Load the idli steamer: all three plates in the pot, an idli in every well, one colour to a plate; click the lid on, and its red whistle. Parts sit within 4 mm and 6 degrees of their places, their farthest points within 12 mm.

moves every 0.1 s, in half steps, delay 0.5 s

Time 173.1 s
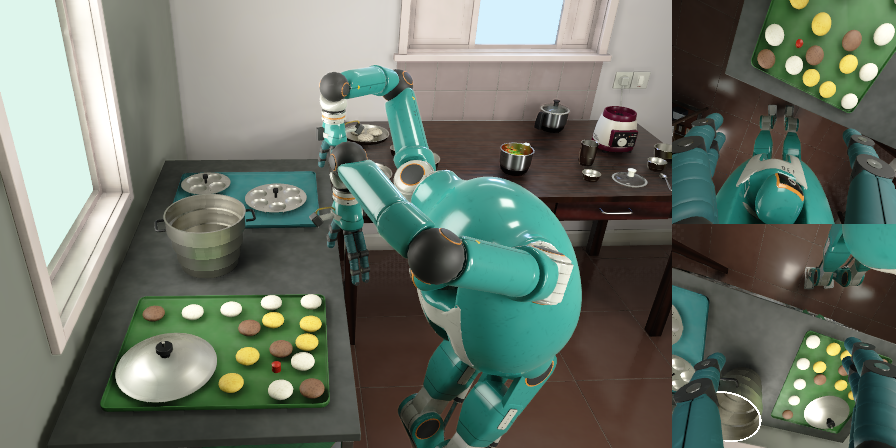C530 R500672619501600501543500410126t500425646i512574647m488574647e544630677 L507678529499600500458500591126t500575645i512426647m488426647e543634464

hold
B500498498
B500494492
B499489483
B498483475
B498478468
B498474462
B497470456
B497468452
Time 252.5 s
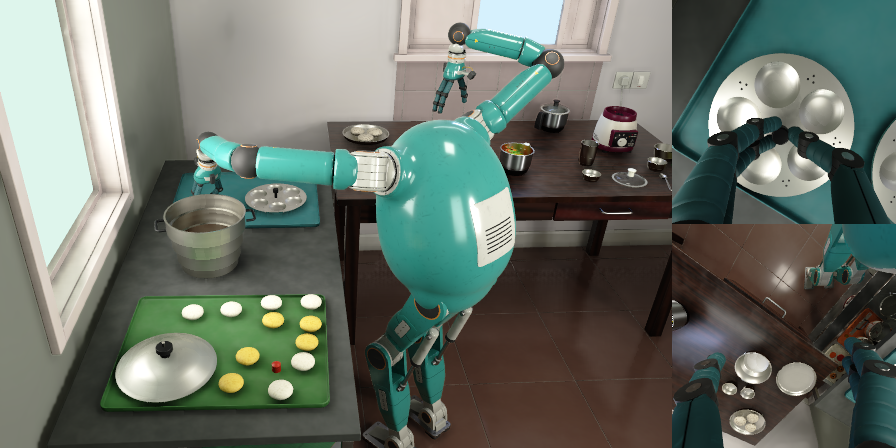C530 R600672760501600499427500431126t500425646i512574647m488574647e669629738 L394739710485597521582500557008t500512645i512489646m488485646e442670634

L599500476
L600502481e505482466
L604504487i500517492m500521491e505480476
L605502493
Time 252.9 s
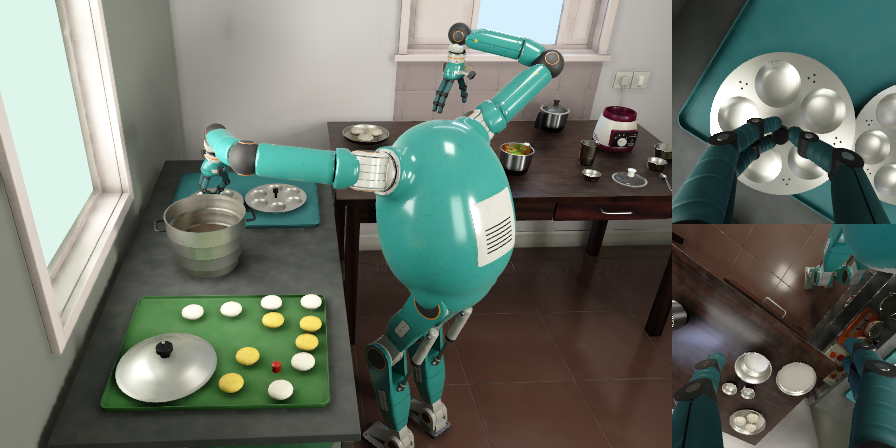C530 R600672760501600499427500431126t500425646i512574647m488574647e669629738 L406731706485597521582500557007t500512645i512490646m488485646e442663624

L602502497
L603504501
L604504507500502498500
L603504512
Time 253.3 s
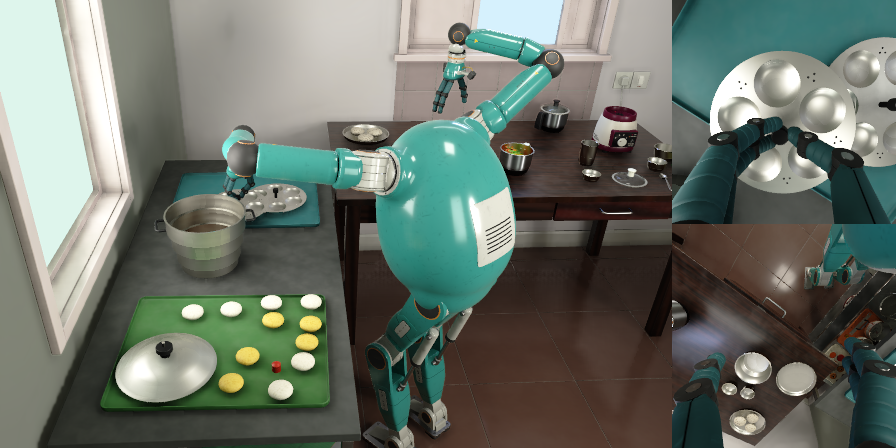C530 R600672760501600499427500431126t500425646i512574647m488574647e669629738 L428731701485596521582500557006t500511644i512490646m488485646e443659615

L600502514
L600502516e499504560
L594502518e500504566
L582504516500502500500e504506565
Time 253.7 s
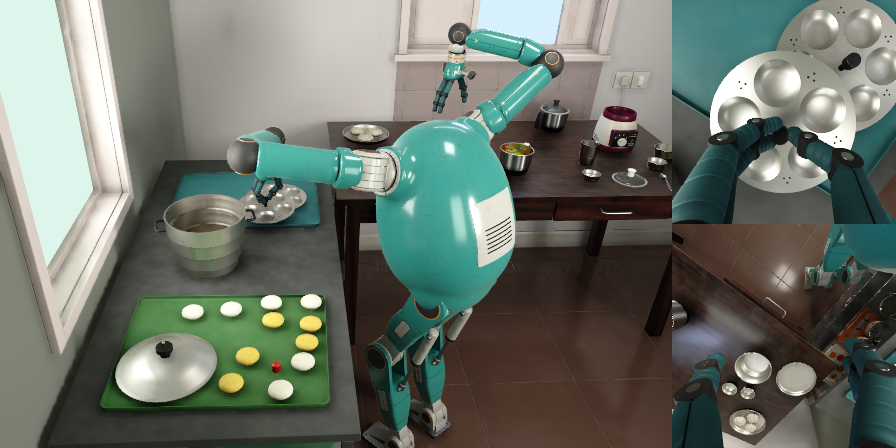C530 R600672760501600499427500431126t500425646i512574647m488574647e669629738 L451732701485597521583500556006t500511644i512490646m488485646e443659618

L560502513
L537500510
L517502504
L504500501
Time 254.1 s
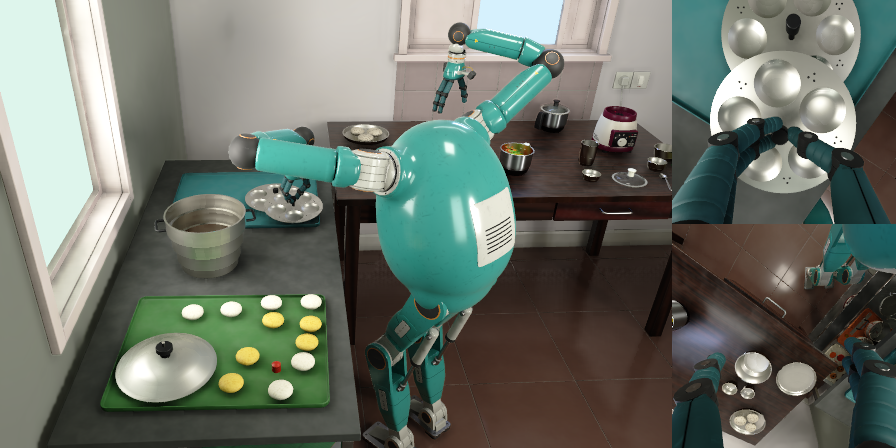C530 R600672760501600500427500431126t500425646i512574647m488574647e669629738 L473733705486597521583500556006t500511644i512490646m488485646e442660630

hold
hold
B500500503
Lt500478488m500522490 B500499510
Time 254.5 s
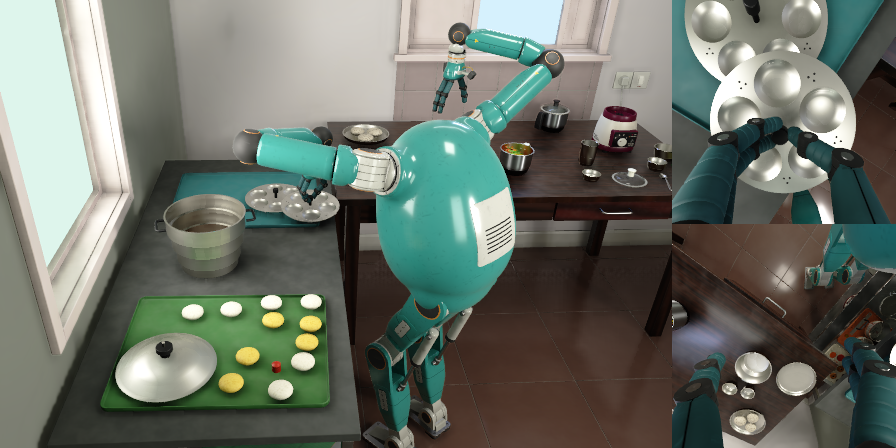C530 R600672760501600499427500431126t500425646i512574647m488574647e669629738 L482733707486597521583500555006t500511644i512490646m488485646e443661638

B501498520
B502498531
B503497541
B503496550
B504496557
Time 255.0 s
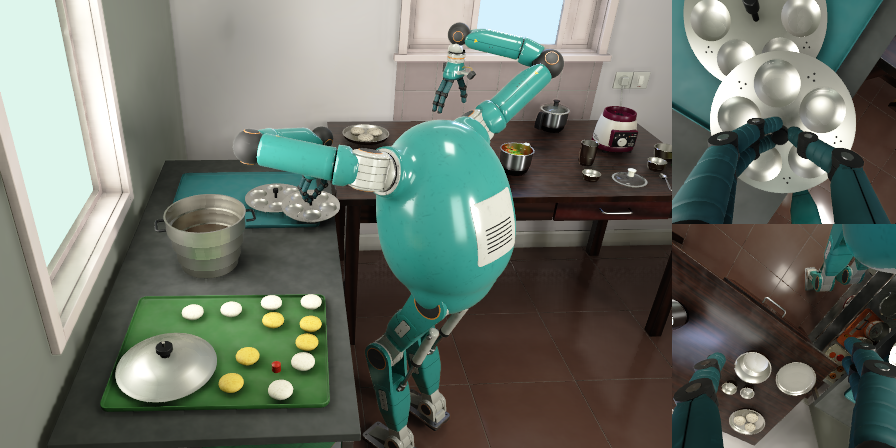C530 R599672761501600499428500430126t500425646i512574647m488574647e668629739 L482733706486597521583500556006t500511644i512490646m488485646e444661637

B504495564
B504495569
B504494574
B505494576
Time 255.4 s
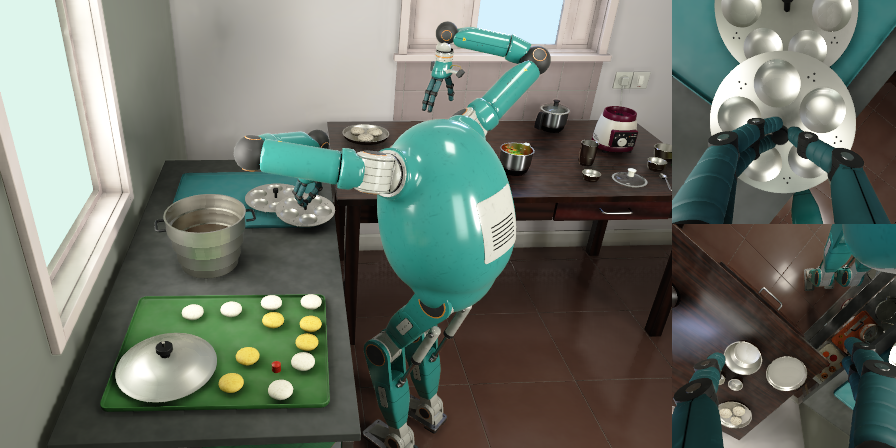C530 R586672765501600500437500422126t500425646i512574647m488574647e658629751 L476733696483597519575500566006t500511644i512490646m488485646e447661622

B505494578
B505494577
B505495576
B505495571
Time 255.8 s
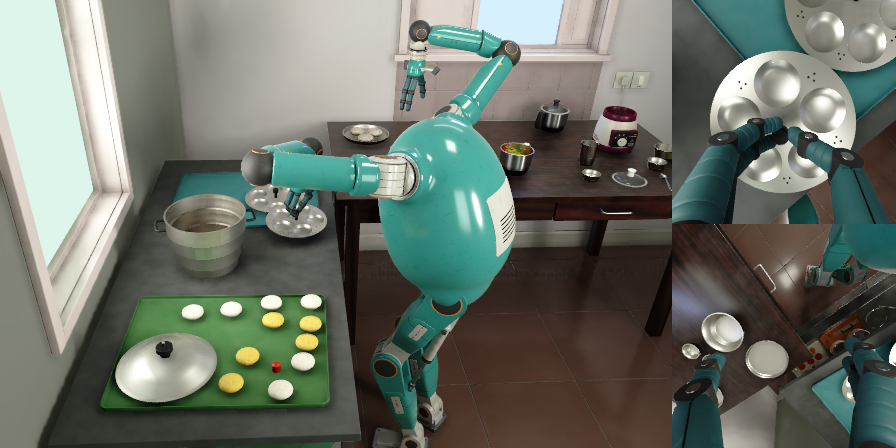C530 R563672767501600500455500411126t500425646i512574647m488574647e635629769 L470733677479597516560500580006t500511644i512490646m488485646e457661599

B504495567
B504495561
B503496555
Li500516493m500522489 B503497547
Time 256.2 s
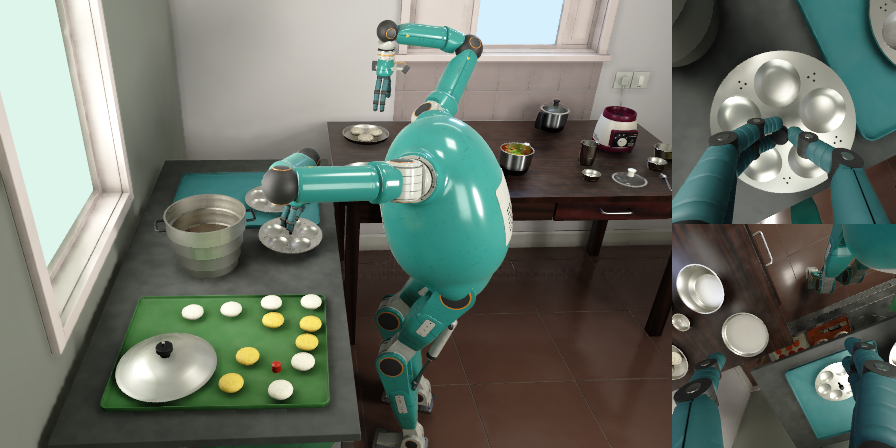C530 R537672764501600500478500403126t500425646i512574647m488574647e606629783 L468733654476597510539500592006t500511644i512490646m488485646e473661575

B502497537
B501498526
B501499516
hold
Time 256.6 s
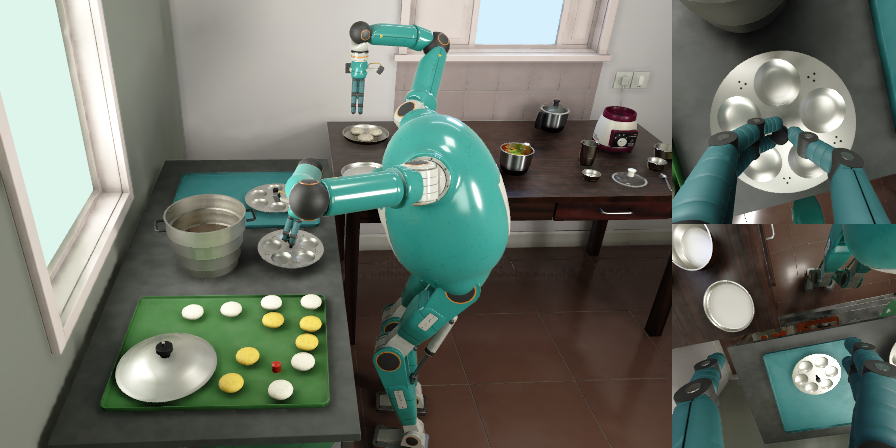C530 R516672758501600500497500400126t500425646i512574647m488574647e581629790 L470733637475597505521500598006t500511644i512490646m488485646e490661560

hold
hold
hold
hold
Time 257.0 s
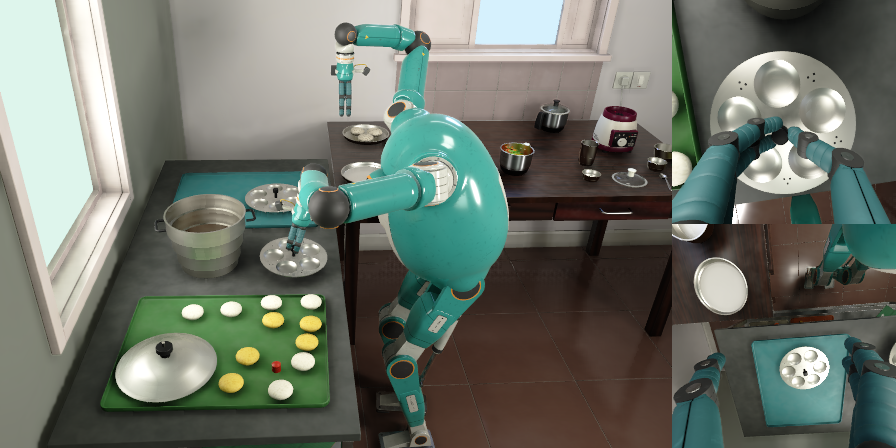C530 R508672753501600500505500400126t500425646i512574647m488574647e570629791 L472733628474597503512500599006t500511644i512490646m488485646e499661554

hold
L504508498500498500500
L510518497500496500500
L510528497500496500500
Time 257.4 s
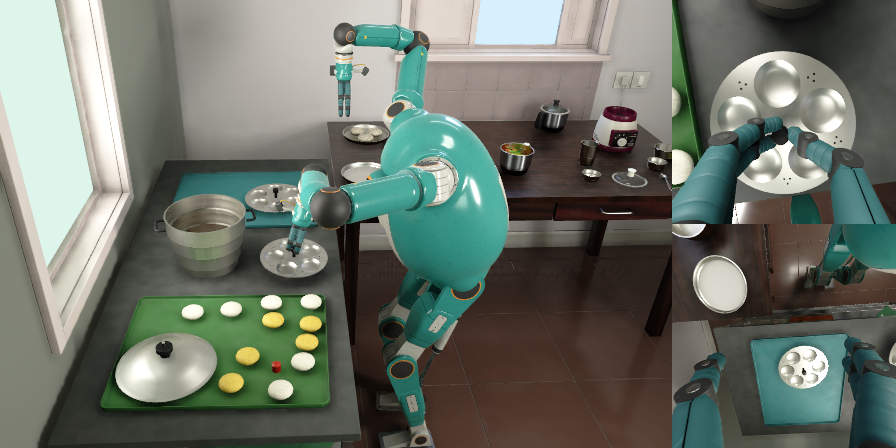C530 R508672753501600500505500400126t500425646i512574647m488574647e570629791 L472733628474597503512500599006t500511644i512490646m488485646e499661554

L508532496
L507530498500498500500
L503522500
L500510500
hold
